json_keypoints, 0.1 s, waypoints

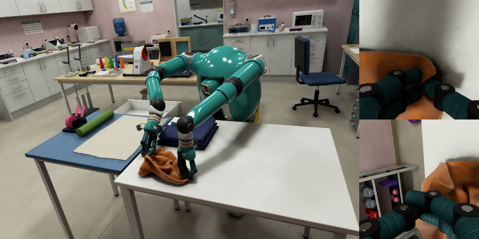R 754 51 906, 70 24 -68, -65 -19 -74, 0, tips 0 -1 143, 12 -6 141, -12 9 145. L 687 227 820, 6 -3 -100, 14 99 -2, 0, tips 0 13 146, 12 -4 147, -12 -4 147. Base. Camera 1318 816 1476, -66 -63 -41, -65 75 -10
{"right": {"points": [669.9, 22.1, 987.0, 760.0, 52.8, 913.1, 747.0, 48.9, 898.4], "thumb": [0.0, -0.8, 143.2], "index": [11.5, -5.5, 141.1], "middle": [-11.5, 8.9, 145.4]}, "left": {"points": [680.3, 229.8, 940.0, 688.5, 236.5, 820.0, 685.8, 216.7, 820.4], "thumb": [0.0, 13.0, 146.2], "index": [11.5, -4.4, 146.7], "middle": [-11.5, -3.7, 147.2]}, "base": [0.0, 0.0, 0.000]}

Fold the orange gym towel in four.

{"right": {"points": [670.5, 22.0, 986.4, 760.7, 52.3, 912.7, 747.8, 48.4, 898.0], "thumb": [0.0, 25.5, 123.6], "index": [11.5, -17.6, 133.1], "middle": [-11.5, -15.8, 133.0]}, "left": {"points": [679.1, 230.4, 936.9, 687.6, 236.9, 817.0, 684.9, 217.1, 817.4], "thumb": [0.0, -21.6, 123.6], "index": [11.5, 20.5, 131.3], "middle": [-11.5, 24.2, 130.2]}, "base": [0.0, 0.0, -0.001]}
